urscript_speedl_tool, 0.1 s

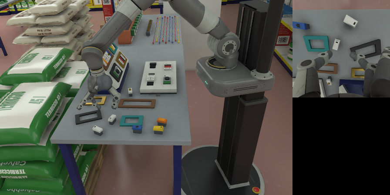R -242 677 984, 5 100 0, -99 5 13, 54, tips 0 -40 176, 30 123 158, 0 37 178, -30 119 162. Base. Camera 773, -4 55 84, 100 7 0

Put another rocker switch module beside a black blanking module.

speedl(in_tool([0.250, 0.020, 0.010, -0.05, 0.08, 1.08]), a=5)
rq_move(164)
set_thumb([0.000, 0.000, 0.000])
set_index([0.000, 0.000, 0.000])
set_middle([0.000, 0.000, 0.000])
set_ring([0.000, 0.000, 0.000])
set_base([0.000, 0.000, 0.00])
